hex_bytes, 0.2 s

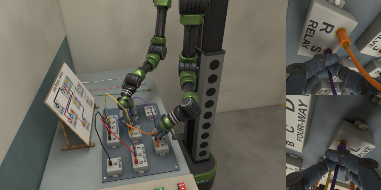R -116 746 884, 11 86 -51, 80 23 56, 0, tips 0 -2 142, 12 -4 142, -12 7 146. L 24 745 790, -41 86 29, -83 -22 -51, 0, tips 0 0 142, 12 -1 144, -12 -12 148. Base. Camera 822, -3 54 84, 100 6 0

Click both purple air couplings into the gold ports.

800800800800800800FFF80080F7F18007F17F18007F47FD800800800800800800FFF800800800800800800800800800800800800
